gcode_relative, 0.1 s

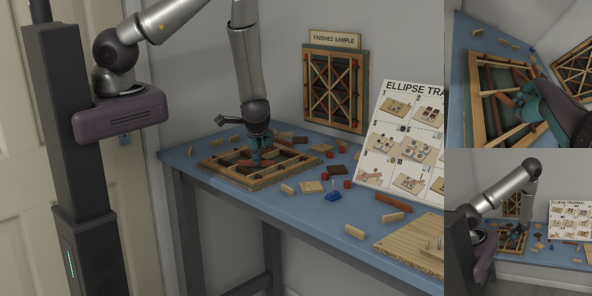R 420 -85 921, 6 3 -100, 66 75 6, 2, tips 15 38 124, 23 55 125, 6 54 126, -10 43 56, -22 42 51. Base. Camera -475 -1225 1508, 53 78 -35, 81 -59 -8

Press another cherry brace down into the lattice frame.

G91 G1 X-0.2 Y0.3 Z-0.8 A-0.4 B-0.5 C0.0 S0.0
